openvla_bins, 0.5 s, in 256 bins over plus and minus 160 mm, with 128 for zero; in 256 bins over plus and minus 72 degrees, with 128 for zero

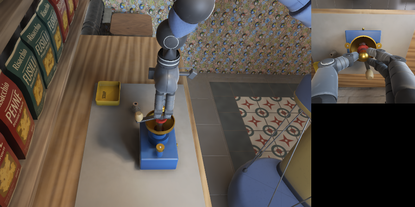R 20 14 825, -7 69 72, 0 72 -70, 19, tips 0 -23 175, 15 18 175, -15 21 176. Camera 843, 7 -69 -72

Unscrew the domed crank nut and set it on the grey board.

129 129 128 122 188 190 42 128 121 130 128 136 131 128 127 130
